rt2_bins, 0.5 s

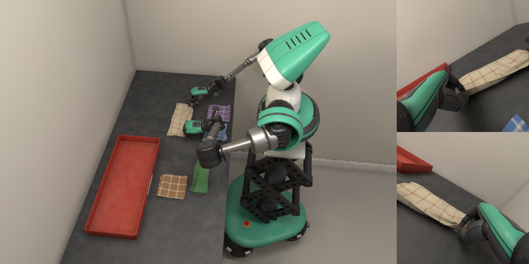R 501 -210 870, 33 22 -92, 93 9 35, 0, tips 17 39 123, 17 54 124, 6 45 63, -10 43 56, -22 42 51. L 474 5 873, 36 -14 -92, -93 -9 -35, 0, tips 17 -42 123, 18 -56 124, 7 -44 64, -10 -43 57, -22 -42 52. Base. Camera 150 1208 2229, 15 -66 -74, -98 -21 0

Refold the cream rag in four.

0 123 128 128 126 147 128 227 125 102 137 123 154 137 128 127 136 128 125 135 128 126 132 124 128 128 126 146 128 226 126 154 135 124 104 136 127 129 137 128 130 133 128 129 132 128 128 128
